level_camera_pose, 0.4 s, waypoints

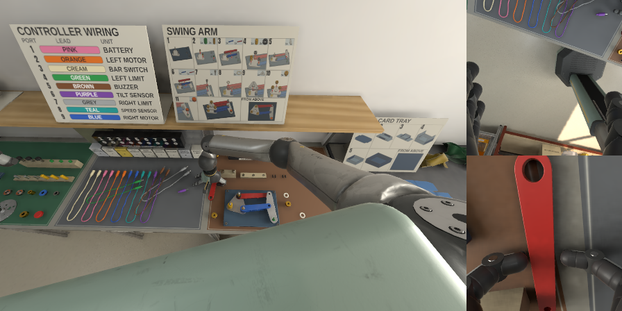R -102 776 336, 1 100 0, -99 1 15, 31, tips 0 -25 129, 23 102 130, 0 23 130, -23 102 130. L -484 235 132, 0 100 0, 97 0 23, 126, tips 0 76 145, 23 -74 147, 0 -74 147, -23 -74 147. Base. Head -13 56. Camera 1577, 0 83 56, 100 0 0
R475694334501600500401501515031t500500500i500500500m500500500r500500500 L379559283500600500597500523126t500500500i500500500m500500500r500500500 B500500500 E500500

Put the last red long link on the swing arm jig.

R475694334501600499401501515006t500506500m500491500 B501500500 E501500
